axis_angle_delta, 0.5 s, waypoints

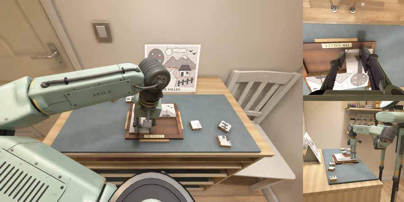R 504 30 57, 0 15 -99, 0 99 15, 46. Base. Head 0 45. Camera 238 0 468, 71 0 -70, 0 -100 0

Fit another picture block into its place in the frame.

position: 1.5 0.6 1.7; rotation: -0.18 -0.03 -0.98 2.6; gripper: 4.6
base: 0.0 0.0 0.0
head: -0.1 0.1
